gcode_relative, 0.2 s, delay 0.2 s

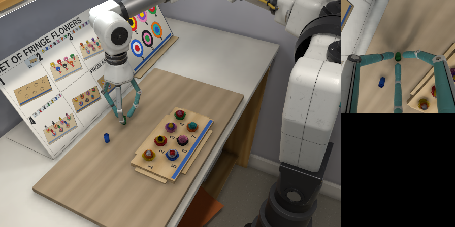R 537 13 51, 0 0 -100, -100 -5 0, 24, tips 0 -18 199, 16 9 200, -16 9 200. Base. Camera 10 626 756, 38 -65 -66, -86 -51 0

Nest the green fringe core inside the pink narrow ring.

G91 G1 X0.0 Y0.0 Z0.0 A0.0 B0.0 C0.0 S12.9
M100 (thumb) 0.0 2.0 0.0
M100 (index) -2.0 -1.0 0.0
M100 (middle) 2.0 -1.0 0.0
